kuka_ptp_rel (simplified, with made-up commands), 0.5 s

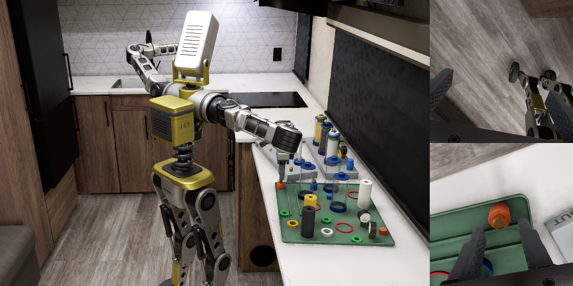R joints 101 99 -121 141 -107 78 -88, 238 -336 70, 0 0 -100, 74 68 0, 39. L joints -7 116 17 106 117 -91 22, 359 395 295, 0 0 -100, 0 -100 0, 110. Torso joints 479. Base. Camera -1020 -1314 862, 62 69 -38, 74 -67 -1

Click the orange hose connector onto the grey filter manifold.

R: PTP_REL {A1 -1.84, A2 -0.20, A3 -2.16, A4 -0.33, A5 -2.99, A6 -2.80, A7 0.10}
L: PTP_REL {A1 0.03, A2 -0.05, A3 -0.04, A4 0.07, A5 -0.05, A6 0.03, A7 0.04}
